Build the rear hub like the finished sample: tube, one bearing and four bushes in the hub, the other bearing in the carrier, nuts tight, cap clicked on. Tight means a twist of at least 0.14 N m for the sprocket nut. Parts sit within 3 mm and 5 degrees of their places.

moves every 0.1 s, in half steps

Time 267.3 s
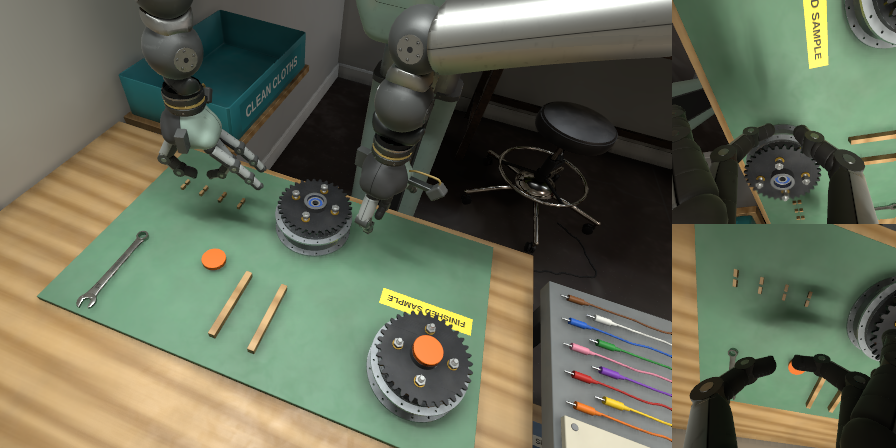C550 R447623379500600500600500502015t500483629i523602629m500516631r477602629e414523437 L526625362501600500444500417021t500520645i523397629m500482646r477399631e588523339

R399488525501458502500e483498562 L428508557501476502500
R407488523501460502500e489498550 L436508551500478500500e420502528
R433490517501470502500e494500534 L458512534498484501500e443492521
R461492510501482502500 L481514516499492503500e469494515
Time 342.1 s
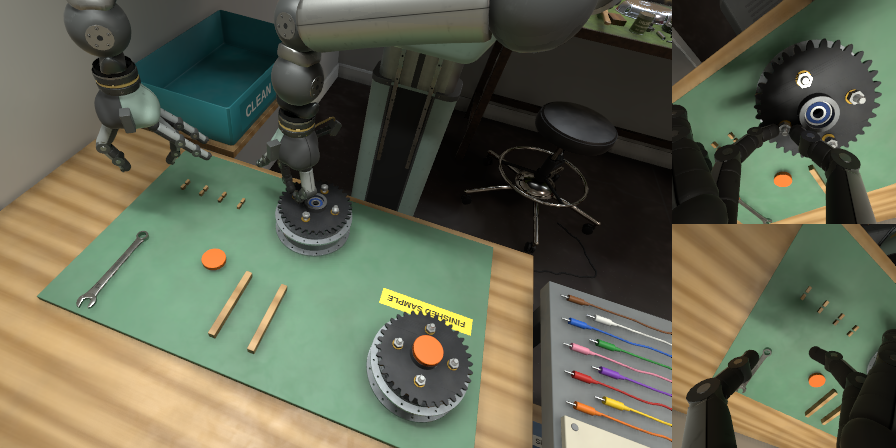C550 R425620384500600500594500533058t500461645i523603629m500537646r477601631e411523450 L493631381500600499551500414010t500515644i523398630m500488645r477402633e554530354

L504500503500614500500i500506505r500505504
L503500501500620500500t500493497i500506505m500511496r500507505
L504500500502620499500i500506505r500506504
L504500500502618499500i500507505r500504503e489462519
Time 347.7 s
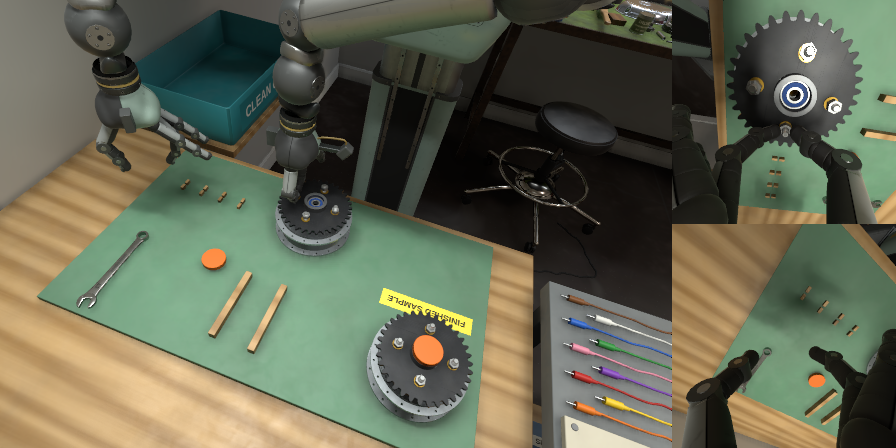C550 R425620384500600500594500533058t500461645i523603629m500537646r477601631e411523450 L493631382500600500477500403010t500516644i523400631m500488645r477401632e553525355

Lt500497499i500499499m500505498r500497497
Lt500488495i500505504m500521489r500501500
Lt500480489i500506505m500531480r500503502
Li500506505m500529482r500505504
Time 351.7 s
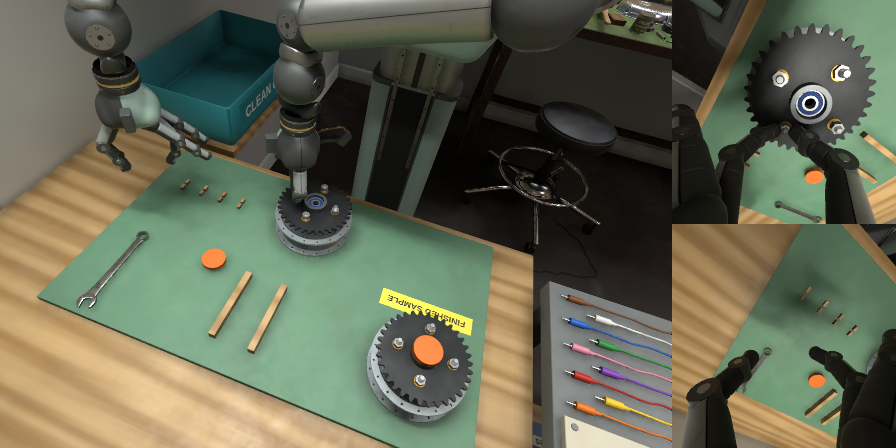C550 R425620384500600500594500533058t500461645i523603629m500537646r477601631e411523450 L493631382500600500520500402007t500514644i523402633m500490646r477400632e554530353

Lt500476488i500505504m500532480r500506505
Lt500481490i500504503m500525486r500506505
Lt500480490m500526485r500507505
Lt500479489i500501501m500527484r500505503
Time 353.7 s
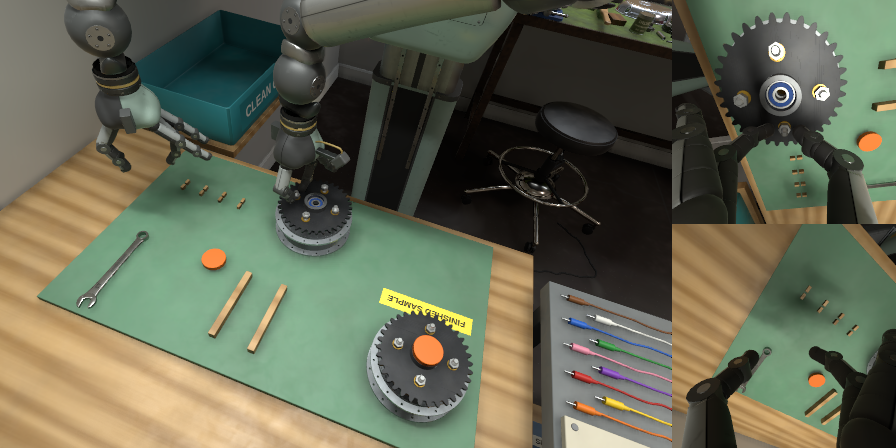C550 R425620384500600500594500533058t500461645i523603629m500537646r477601631e411523450 L493630382500600500445500417022t500520645i523404635m500480647r477398630e552522356

Lm500501500
Lt500499500i500496497
Li500496496
L503496501
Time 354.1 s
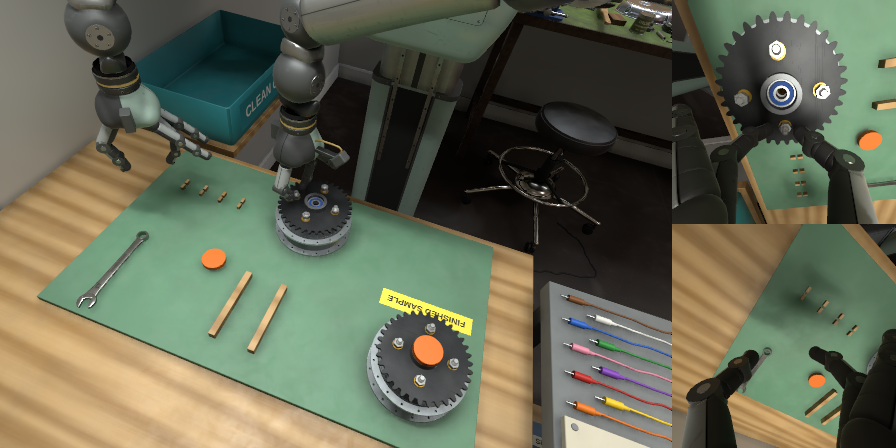C550 R425620384500600500594500533058t500461645i523603629m500537646r477601631e411523450 L493630382500600500444500417021t500520645i523400632m500481647r477398629e552522356

L504484500500504500500
L505470502500510500500
L509470505501520502500i500499499
L514476506501536502500
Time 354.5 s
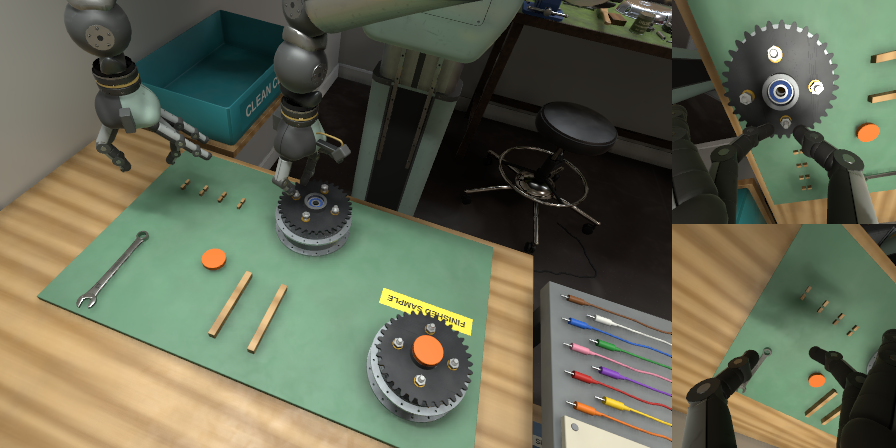C550 R425620384500600500594500533058t500461645i523603629m500537646r477601631e411523450 L494625382500600500438500422021t500520645i523398629m500481647r477398629e554518356

L521484507500556500500
L529488510500574500500
L533494513500588500500
L537496513500596500500e507464510
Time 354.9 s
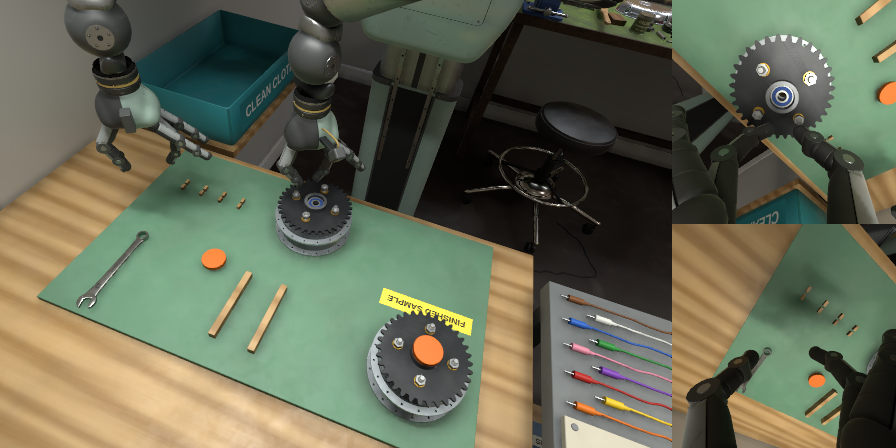C550 R425620384500600500594500533058t500461645i523603629m500537646r477601631e411523450 L499623384500600500407500463021t500520645i523398629m500481647r477398629e556512356

L537500513500596500500e507464510
L533502513500588500500
L527508509500570500500
L521514506500550500500
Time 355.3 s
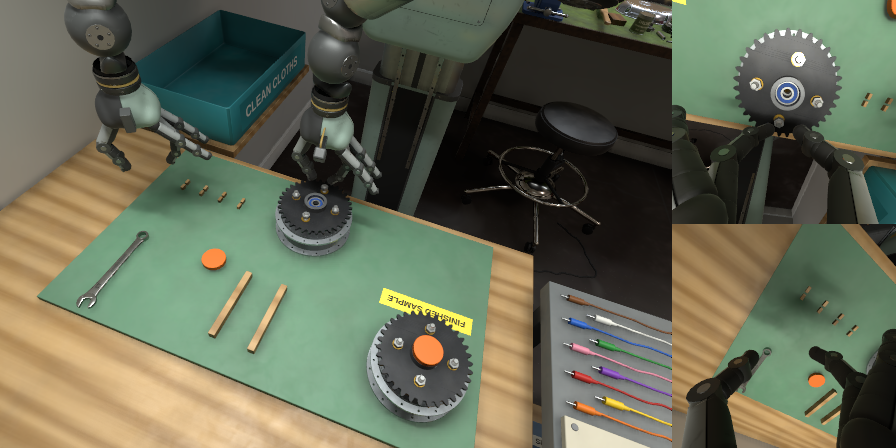C550 R425620384500600500594500533058t500461645i523603629m500537646r477601631e411523450 L505624386500600500403500526021t500520645i523398629m500481647r477398629e557506358

L512520503500530500500
L508524503500516500500
L504516503500508500500
hold
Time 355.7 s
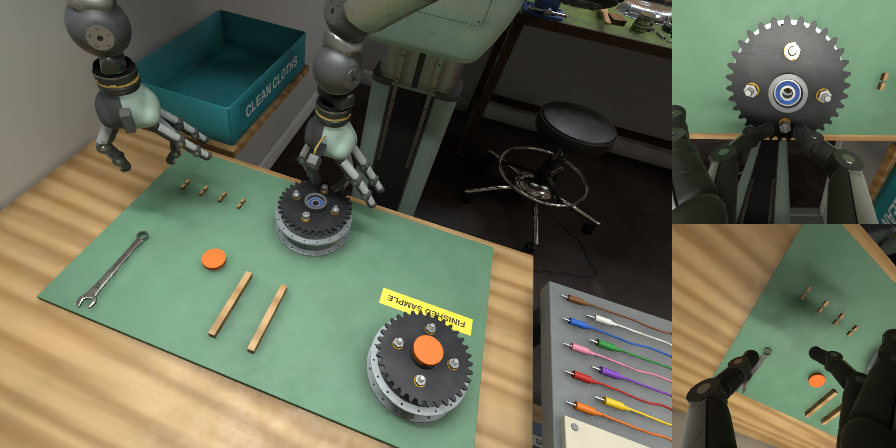C550 R425620384500600500594500533058t500461645i523603629m500537646r477601631e411523450 L507628387500600500409500541021t500520645i523398629m500481647r477398629e556507358

hold
hold
hold
L504504503500474500500m500501500
L504508503500446500500
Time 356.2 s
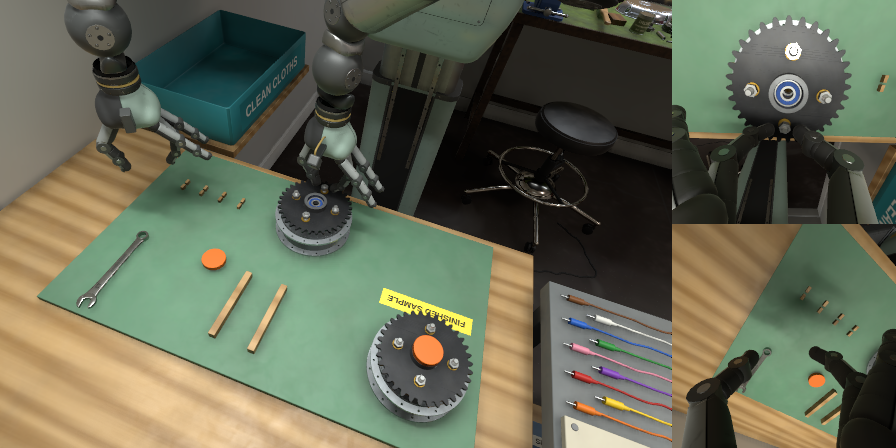C550 R425620384500600500594500533058t500461645i523603629m500537646r477601631e411523450 L507629387500600500406500534021t500520645i523398629m500482647r477398629e556508358

L502508504500418500500e504528485
L502504504500396500500t500498500m500502500e506530484
L504502503500390500500t500498499i500500501m500504498
L503504501500400500500t500494498i500503503m500509497r500502502
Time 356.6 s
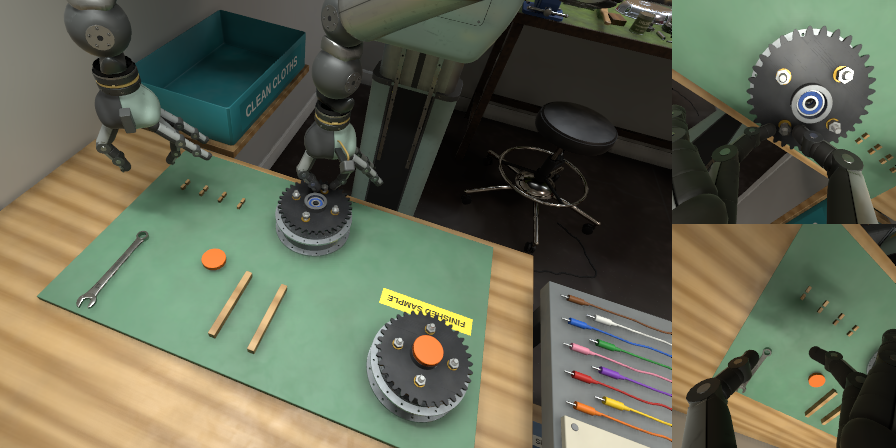C550 R425620384500600500594500533058t500461645i523603629m500537646r477601631e411523450 L507630387500600500406500466018t500519645i523397629m500484647r477398629e558515354

L503504501500432500500t500497500i500500501m500503500r500500499
L503502501t500500501m500499500
L504500498498536501500t500497499i500501501m500504498r500501500
L505500497500590500500t500494498i500504504m500510496r500502502e488472517
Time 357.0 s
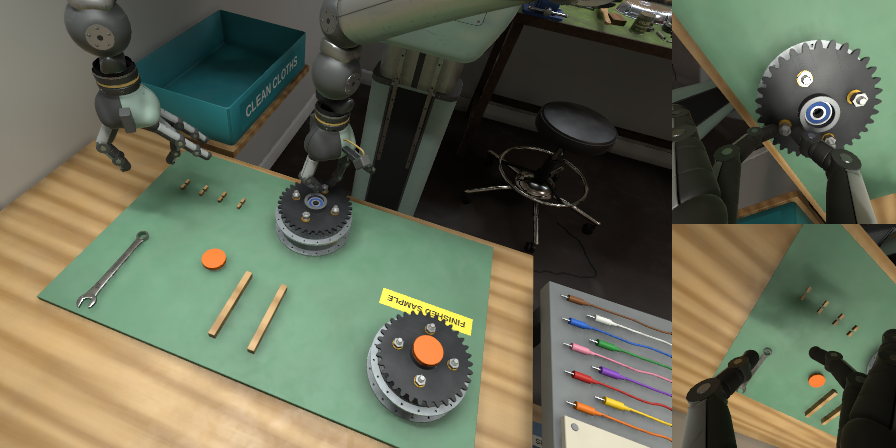C550 R425620384500600500594500533058t500461645i523603629m500537646r477601631e411523450 L506631387500600500415500448012t500517644i523399631m500487645r477401633e558517353

L504500498500616500500t500493497i500507506m500511496r500504503
L502498499500618500500t500492497i500508506m500512496r500505504
L503498501500620500500i500507505r500506504
L502498499501616502500i500506504r500506504
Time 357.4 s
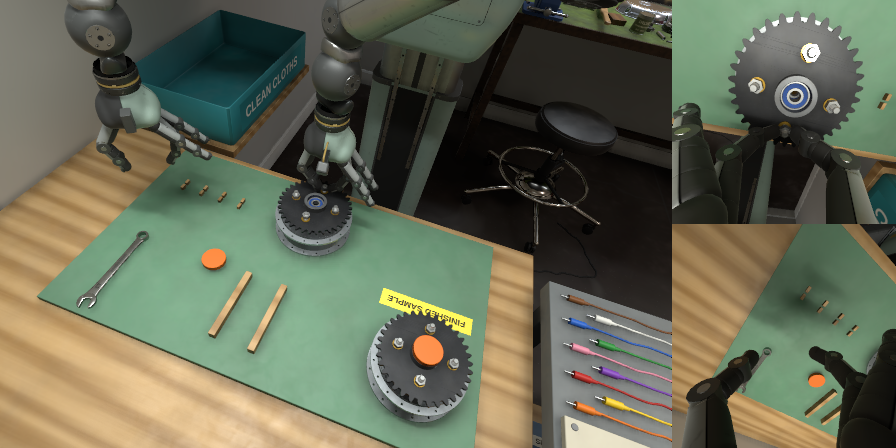C550 R425620384500600500594500533058t500461645i523603629m500537646r477601631e411523450 L507631387500600500406500533009t500515644i523407637m500489645r477407637e555510357

L502498499501616502500t500492498i500507504e495486512
L500498500501618502500i500507504r500506503e496494506
L501498502500614500500t500492497i500507504r500506503e504516489
L503498501500604500500t500494498i500504502m500509497r500503502e506520486
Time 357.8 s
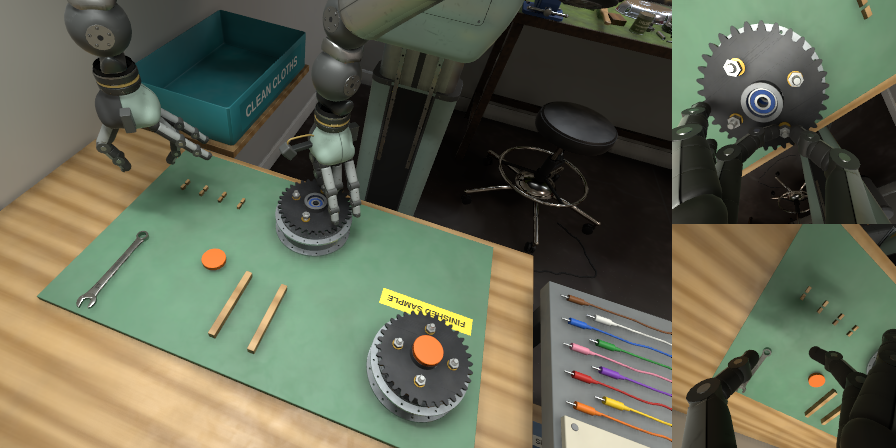C550 R425620384500600500594500533058t500461645i523603629m500537646r477601631e411523450 L507631387500600500464500593008t500515644i523415642m500489645r477415642e555509358

L503496501501568502500t500498499i500499499m500503499r500498499
L503494501500522500500t500501500i500496498m500500499r500496498
L501494502500462500500m500499500
L502494504500410500500t500501500
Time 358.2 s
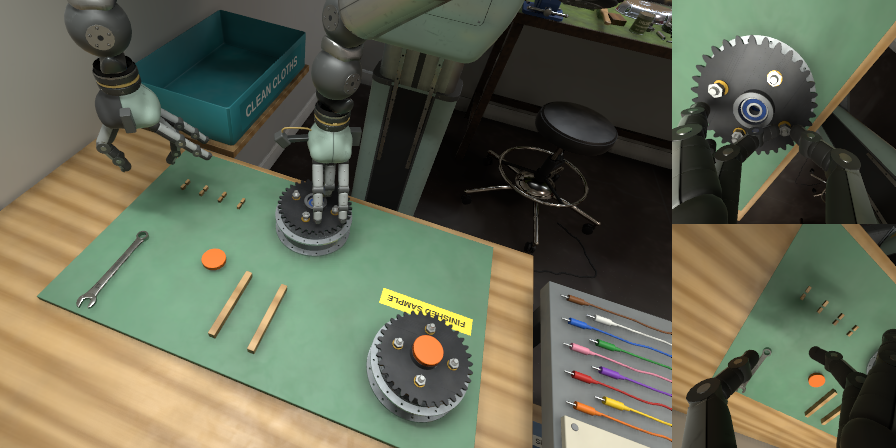C550 R425620384500600500594500533058t500461645i523603629m500537646r477601631e411523450 L507630387500600500481500598011t500516645i523413641m500487645r477412640e556510357

L504496503500386500500m500499500
L505498502500382500500t500502500
L504500503500382500500
L504500503499384498500t500501500e504530489
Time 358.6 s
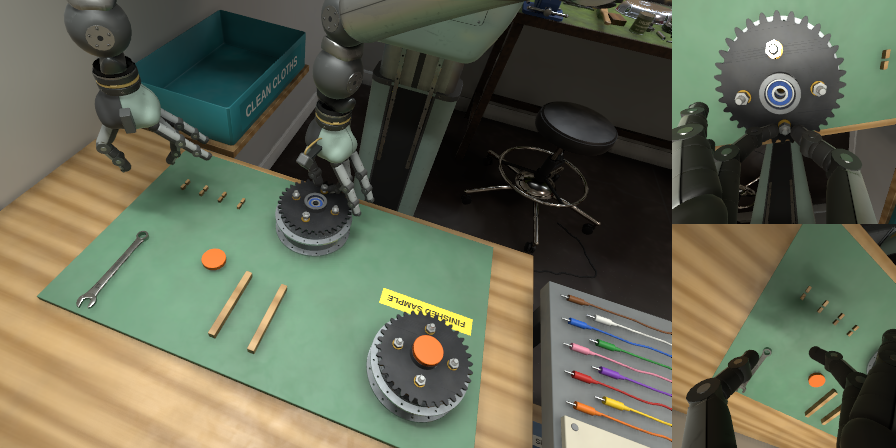C550 R425620384500600500594500533058t500461645i523603629m500537646r477601631e411523450 L507630387500600501413499548014t500517645i523412640m500486646r477411640e559518352

L502500504499384498500i500495497m500498500r500495497
L502500504498384501500i500485489m500498501r500486489
L504502503498386501500i500490492r500491493
L503504501500398500500t500499500i500491492m500500501r500492493
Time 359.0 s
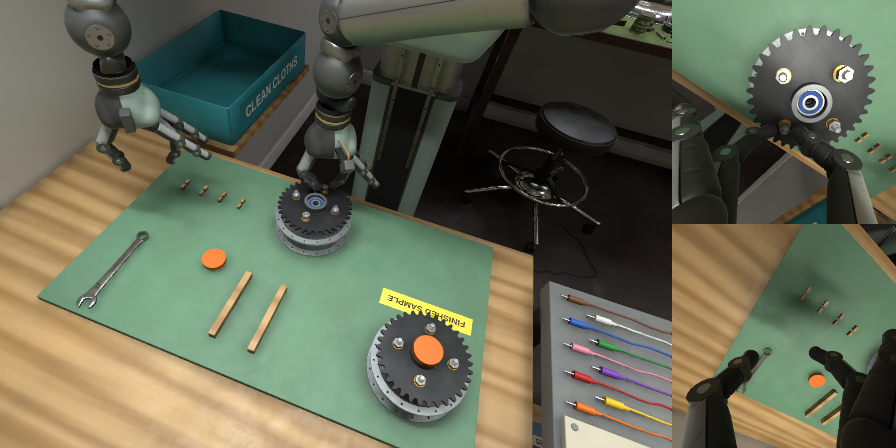C550 R425620384500600500594500533058t500461645i523603629m500537646r477601631e411523450 L507630387499600500406500465016t500518645i523402633m500484646r477403634e561525349

L503504501500434500500i500496496m500501500
Lt500496499i500496497m500506498r500496496
L504500500499536498500t500494498i500499499m500511496r500501500
L504500498500590500500t500492497i500503503m500513495r500504503e490470512
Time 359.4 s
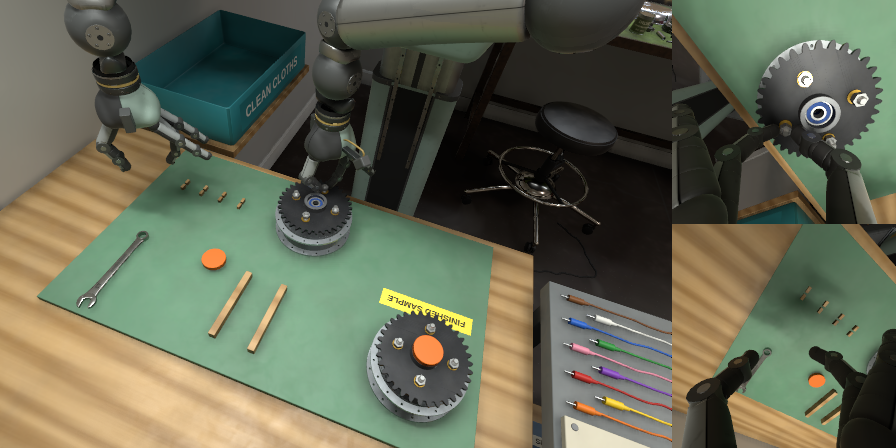C550 R425620384500600500594500533058t500461645i523603629m500537646r477601631e411523450 L507631387500600500414500449010t500516644i523401632m500489645r477403634e561527349

L504500498500614500500t500492497i500507505r500505504
L504498500500618500500t500492497i500506505m500511496r500504503
L502498499500620500500i500507505
L502498499501620502500i500507504r500502501
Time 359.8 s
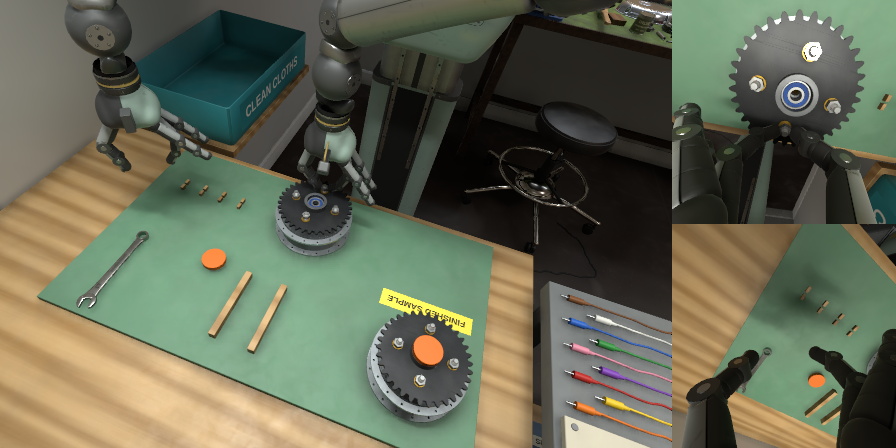C550 R425620384500600500594500533058t500461645i523603629m500537646r477601631e411523450 L507631387500600500405500532008t500515644i523408638m500489645r477410639e558520352

L502498499501620502500i500505503
L502498499500616500500i500505503
L500498500500614500500i500506503r500498499e485464523
L500498500501602502500t500494498i500504502m500509496
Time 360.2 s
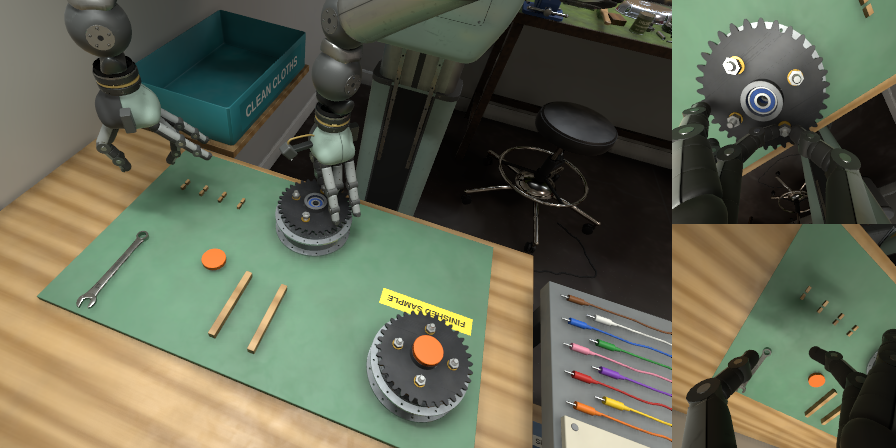C550 R425620384500600500594500533058t500461645i523603629m500537646r477601631e411523450 L507631387500600500463500593008t500515644i523415642m500489645r477415642e556512356

L500496500501570502500t500498500i500499499m500503499r500499499
L501494502500524500500t500501500i500495498m500499500r500501500
L503492501500460500500i500496498
L503492501500408500500m500499500
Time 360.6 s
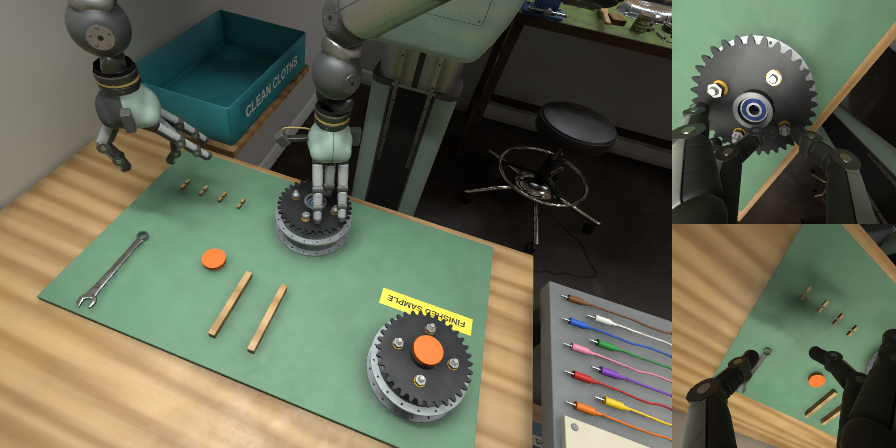C550 R425620384500600500594500533058t500461645i523603629m500537646r477601631e411523450 L507630387500600500481500598011t500516644i523412641m500487646r477418644e556510357

L504496503500386500500t500501500
L504500503500384500500t500502500i500498498m500498500r500493496
L504500503500384500500t500502500m500498500e508532485
L504500503500382500500
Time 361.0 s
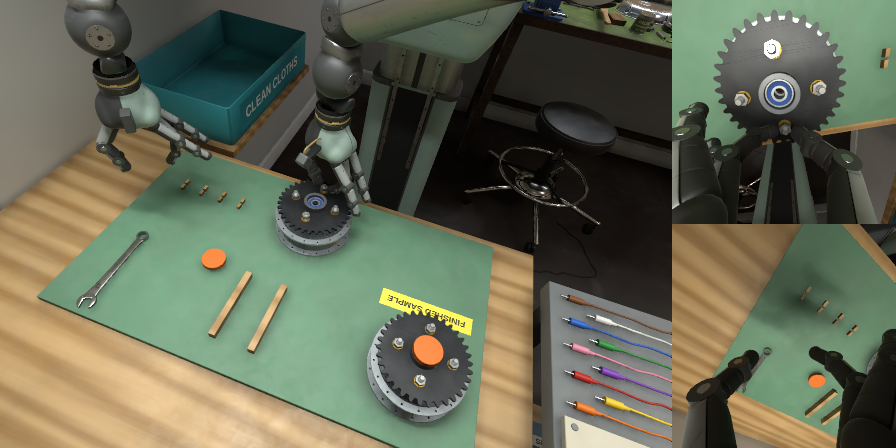C550 R425620384500600500594500533058t500461645i523603629m500537646r477601631e411523450 L507630387500600501413499550014t500518644i523412640m500486646r477415643e559517352

L504500503499380498500i500495497m500498500r500493495
L502500504499384498500t500500501i500486490m500499501r500484488
L502502504498388501500t500499500i500488491m500503500r500486489
L504504503498400501500t500495499i500496497m500508498r500491493e502526495
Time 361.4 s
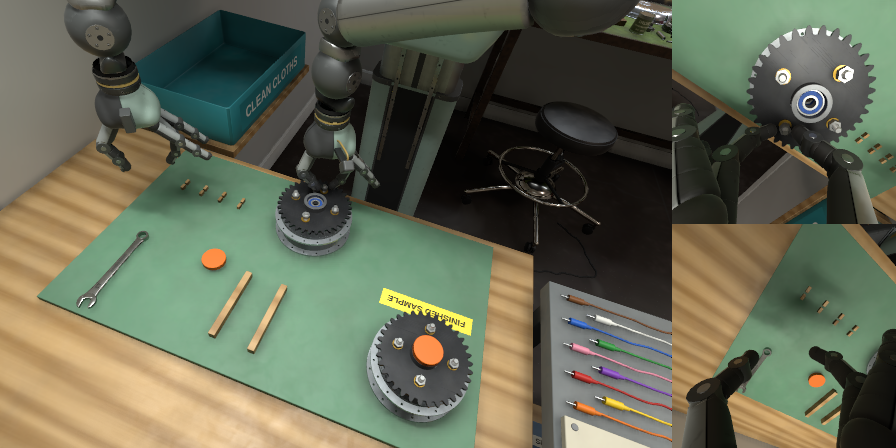C550 R425620384500600500594500533058t500461645i523603629m500537646r477601631e411523450 L507630387500600500406500465016t500518645i523401632m500485646r477404635e560525349

L504504503500432500500t500492497i500505504m500513495r500501500
Lt500491497i500506505m500512495r500505504
L504500500500536500500t500491497i500506505r500506504
L504500498500590500500i500507505m500510496r500504503
